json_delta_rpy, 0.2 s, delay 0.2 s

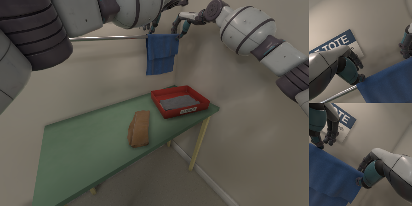R 1036 -404 407, 60 22 -77, 73 23 64, 24, tips 22 34 154, 30 79 155, 6 79 155. L 1009 -220 436, 58 5 -81, -78 -25 -57, 22, tips 21 -36 153, 30 -79 155, 6 -79 155. Base. Head -17 33. Camera 266 -26 437, 80 -25 -54, -29 -96 0

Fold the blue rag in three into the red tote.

{"right": {"grip": 0.02, "thumb": {"thumb_x": -0.1, "thumb_y": 3.2, "thumb_z": 0.4}, "index": {"index_x": 0.1, "index_y": -0.5, "index_z": 0.0}, "middle": {"middle_x": -0.1, "middle_y": 2.4, "middle_z": 0.1}}, "left": {"grip": 0.25}}
